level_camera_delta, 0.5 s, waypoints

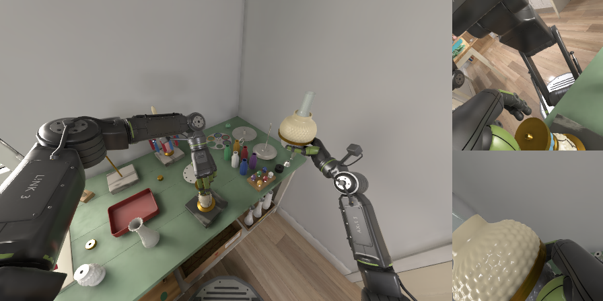R 258 375 452, -82 11 57, 57 0 82, 72, tips 14 5 124, 23 91 125, 5 93 125, -10 43 56, -22 41 51. L -91 478 332, 0 100 -1, -33 1 94, 74, tips 15 -2 125, 24 -91 125, 7 -91 125, -10 -40 66, -22 -39 59. Base. Head 1 43. Camera 666, 0 68 73, 100 0 0

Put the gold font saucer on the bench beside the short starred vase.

R500499500500500500486t507556483i498470497m501469494r499499500l500500500 L500500500500500500485t500493500i500509500m500509500r500500499l500500500 B500500500 E500500
